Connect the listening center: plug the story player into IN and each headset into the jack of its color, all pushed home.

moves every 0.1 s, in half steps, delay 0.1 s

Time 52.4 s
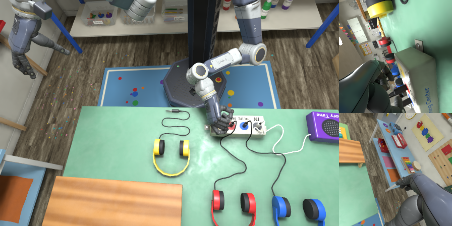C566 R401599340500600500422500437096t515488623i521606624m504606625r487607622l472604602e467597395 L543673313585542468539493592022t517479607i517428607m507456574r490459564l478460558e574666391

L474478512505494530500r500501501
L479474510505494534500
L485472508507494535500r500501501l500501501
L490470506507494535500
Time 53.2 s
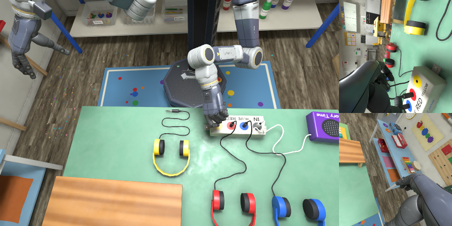C566 R401599340500600500422500437096t515488623i521606624m504606625r487607622l472604602e467597395 L534662316558579481532500595022t517479607i517428607m507456574r490460566l478461560e569663383

L478486513505494534500
L469492518507492535500
L458500521507494535500
L451508527505494534500e487508509
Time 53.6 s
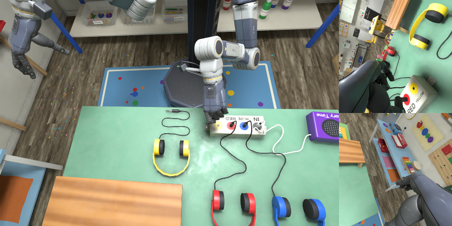C566 R401599340500600500422500437096t515488623i521606624m504606625r487607622l472604602e467597395 L528658319535593488526503596022t517479607i517428607m507456574r490460566l479461560e566663381

L442518531507492535500
L434526534507494535500
L430532537505494534500
L430534537505494534500
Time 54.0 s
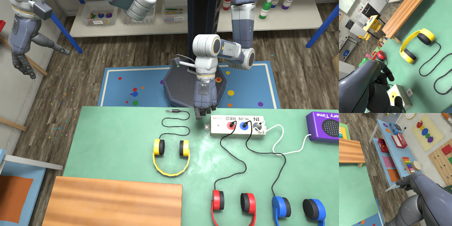C566 R401599340500600500422500437096t515488623i521606624m504606625r487607622l472604602e467597395 L514662326510599494521504598022t517479607i517428607m507456574r490460566l479461560e562666385

L434538534507494535500
L442540531508494533500
L452542525508494533500
L460544522507492535500
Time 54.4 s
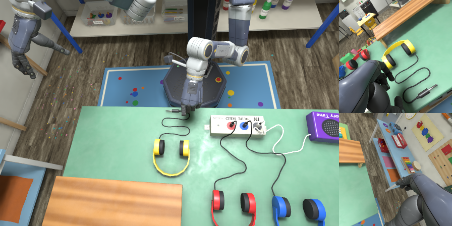C566 R401599340500600500422500437096t515488623i521606624m504606625r487607622l472604602e467597395 L498670333484599499515503599022t517479607i517428607m507456574r490460566l479461560e559671396

L469546518506492537500
L478544513505494534500
L487542509504496527500
L496536504504496520500
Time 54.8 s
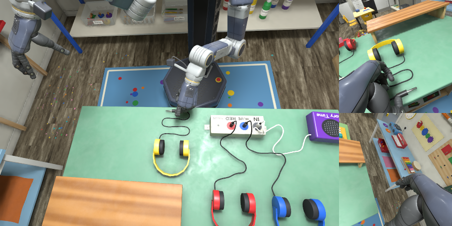C566 R401599340500600500422500437096t515488623i521606624m504606625r487607622l472604602e467597395 L490679337458591503509501600022t517479607i517427607m507456574r490460566l479461560e559675411

L499522502
hold
L501502503499500502500
hold
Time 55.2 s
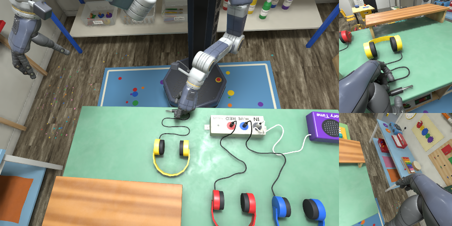C566 R401599340500600500422500437096t515488623i521606624m504606625r487607622l472604602e467597395 L489684337451587503507500600022t517479607i517427607m507456574r490460566l479461560e559676418

hold
L502516496t500495499i500504500
L504532491501500498500i500505500
L503534495i500505500
